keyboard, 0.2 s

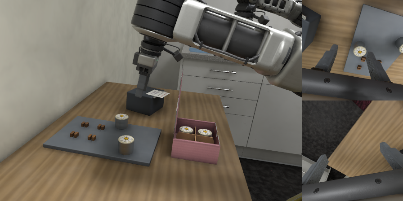R 327 131 900, 0 100 0, -75 0 -66, 110. L -13 238 736, -16 99 2, -17 0 -99, 61. Base. Camera 374, 3 35 94, 100 -7 0

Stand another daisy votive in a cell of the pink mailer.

L> a31 f25 s12 z4
